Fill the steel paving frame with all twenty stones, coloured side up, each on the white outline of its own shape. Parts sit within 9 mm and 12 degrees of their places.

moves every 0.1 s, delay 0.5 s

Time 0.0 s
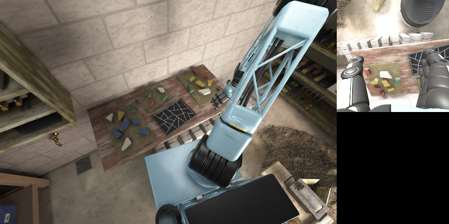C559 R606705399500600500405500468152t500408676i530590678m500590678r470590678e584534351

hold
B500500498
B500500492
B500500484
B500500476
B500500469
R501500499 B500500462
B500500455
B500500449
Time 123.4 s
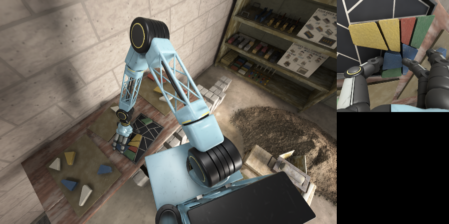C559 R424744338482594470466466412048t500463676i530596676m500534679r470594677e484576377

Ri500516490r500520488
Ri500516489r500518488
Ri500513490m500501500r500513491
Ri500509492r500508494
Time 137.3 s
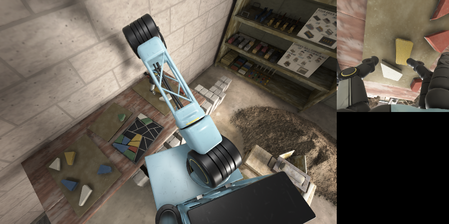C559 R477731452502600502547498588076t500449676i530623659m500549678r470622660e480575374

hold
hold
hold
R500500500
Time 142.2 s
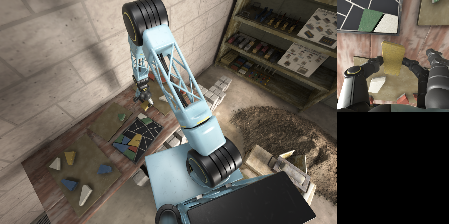C559 R454730407498600502414498550047t500464676i530595676m500534678r470596676e484558366

R478499455500463500500
R478499455500464501500
R477500455499464500500
R479502458499464500500
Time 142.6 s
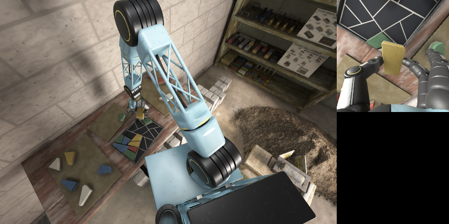C559 R444730388498600500400498497047t500464676i530595676m500534678r470595676e479555361

R481505462500466500500
R485506469500473501500
R489506478500480501500
R494505488500488500500
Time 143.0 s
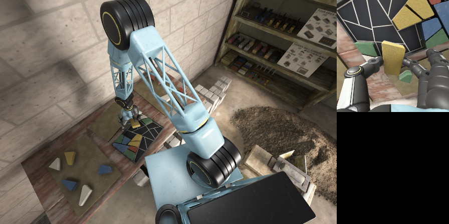C559 R436730371498600499413498450047t500464676i530595676m500534678r470595676e473553354

R498503495499494500500
hold
R501499500
hold
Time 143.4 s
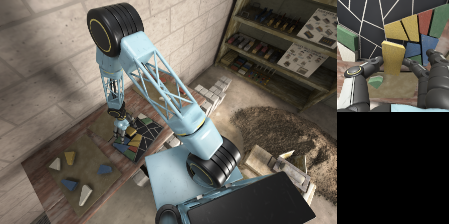C559 R427733354499600499450498413047t500464676i530595676m500534678r470595676e466555349

hold
R500499501501500500500
hold
hold
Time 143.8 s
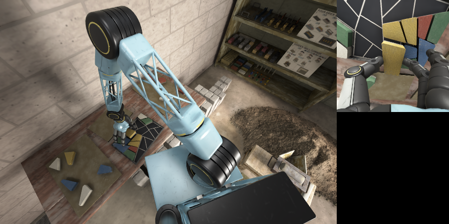C559 R426734351499600498458497409047t500464676i530595676m500534678r470595676e464556348

R501500501
R502501502501500500500
R502504501
R501506500501500501500
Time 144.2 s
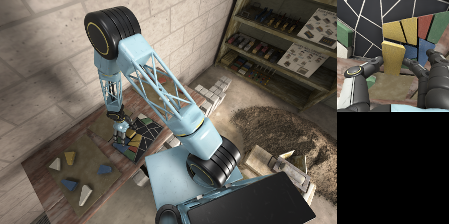C559 R426734351499600498458498409047t500464676i530595676m500534678r470595676e463556348

R501508501499500501500
R501508501496500502500
R502508502493500503500e519513531
R502506503491500504500
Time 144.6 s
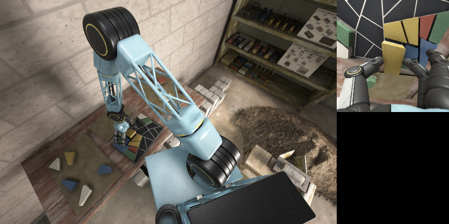C559 R426735352499600499458499409047t500464676i530595676m500534678r470595676e462556347

R501505503490500504500
R502506503489500505500e543523548
R501506503488500505500e542526544
R501504502489500504500
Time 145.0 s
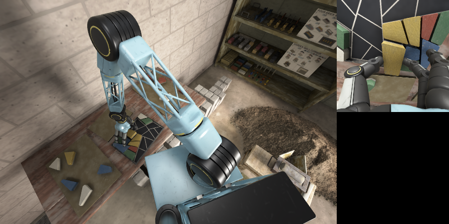C559 R427739352497600496458495409047t500464676i530595676m500534678r470595676e463560350

R500503502492500504500
R501502501495500503500
hold
R500499500499500501500
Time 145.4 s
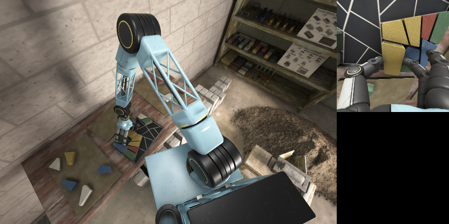C559 R427742353491598481459479411047t500464676i530595676m500534678r470595676e476567368

hold
hold
hold
R500500500t500514496m500478494
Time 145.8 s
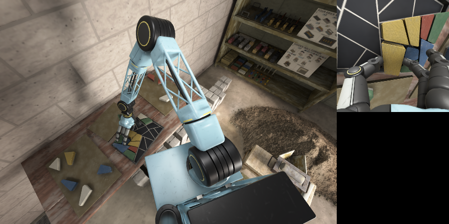C559 R427744353487595471460468414047t500464676i530595676m500534678r470595676e489576380

Rt500506499m500490498
Rt500499500m500500501
Rm500501500
Rt500499500
